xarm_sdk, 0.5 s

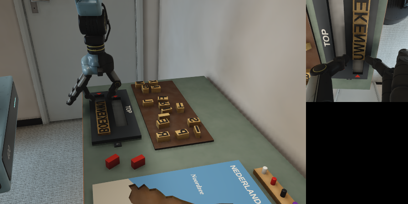R 429 379 54, 1 1 -100, -99 16 0, 42, tips 0 -33 175, 30 114 166, 0 32 177, -30 110 169. Camera 285 -516 536, 32 81 -50, 93 -37 1
arm.set_servo_cartesian([429.5, 378.8, 54.4, -179.7, 0.7, -99.1])
arm.set_gripper_position(232)
arm.move_thumb(0.0, -33.0, 175.3)
arm.move_index(30.3, 114.1, 166.0)
arm.move_middle(0.0, 31.8, 177.5)
arm.move_ring(-30.3, 110.5, 168.6)

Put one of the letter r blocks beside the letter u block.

arm.set_servo_cartesian([479.9, 359.5, 64.6, -180.5, 0.7, -138.2])
arm.set_gripper_position(240)
arm.move_thumb(0.0, -33.5, 175.3)
arm.move_index(30.3, 124.9, 156.6)
arm.move_middle(0.0, 31.5, 177.6)
arm.move_ring(-30.3, 124.3, 157.4)
